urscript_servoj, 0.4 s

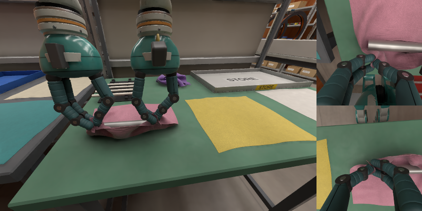R joints 95 39 -85 96 103 -81 -16, 396 -41 54, -20 0 -98, 1 100 0, 0, tips 0 1 143, 12 11 146, -12 12 145. L joints 88 47 -79 101 -80 85 -21, 395 99 55, -21 0 -98, -2 -100 0, 0, tips 0 15 143, 12 3 144, -12 4 144. Torso joints 482. Base. Head -9 31. Camera 197 -13 200, 84 -13 -52, -15 -99 0
servoj([1.6549, 0.6805, -1.4827, 1.6691, 1.7984, -1.4086, -0.2742]) # right
rq_move(255) # right
set_thumb([0.000, 0.001, 0.143]) # right
set_index([0.012, 0.011, 0.146]) # right
set_middle([-0.012, 0.012, 0.145]) # right
servoj([1.5435, 0.8289, -1.3807, 1.7636, -1.3962, 1.4870, -0.3602]) # left
rq_move(255) # left
set_thumb([0.000, 0.015, 0.143]) # left
set_index([0.012, 0.003, 0.144]) # left
set_middle([-0.012, 0.004, 0.144]) # left
set_torso([0.482])
set_base([0.000, 0.000, 0.0000])
set_head([-0.1491, 0.5485])

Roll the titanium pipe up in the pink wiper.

servoj([1.6430, 0.6526, -1.4755, 1.5718, 1.8301, -1.4405, -0.3474]) # right
set_thumb([0.000, 0.016, 0.134]) # right
set_index([0.012, -0.005, 0.139]) # right
set_middle([-0.012, 0.001, 0.140]) # right
servoj([1.5378, 0.7960, -1.3786, 1.6619, -1.3620, 1.5152, -0.4329]) # left
set_thumb([0.000, -0.002, 0.136]) # left
set_index([0.012, 0.013, 0.138]) # left
set_middle([-0.012, 0.015, 0.138]) # left
set_base([0.000, 0.000, 0.0001])
